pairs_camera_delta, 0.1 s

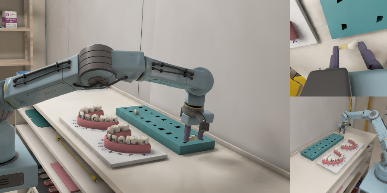R 140 135 1205, -13 93 35, 87 -7 49, 45. Base. Camera 471, 6 -97 -23

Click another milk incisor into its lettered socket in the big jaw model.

position x=-5 y=-15 z=+16 rotation rx=+0.6 ry=+16.2 rz=+7.5 grip=-9
